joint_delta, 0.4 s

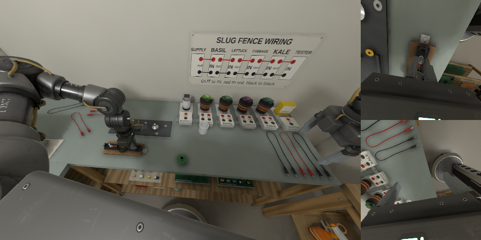R joints 137 50 -126 124 -75 25 -116, 428 -354 271, 0 0 -100, -100 -7 0, 110. L joints 100 52 -123 131 -67 -12 -95, 376 336 55, 0 0 -100, -99 -17 0, 16. Torso joints 774. Base. Camera 126 19 618, 64 16 -75, 24 -97 0

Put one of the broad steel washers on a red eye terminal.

L483498498490509486491496 B500500500
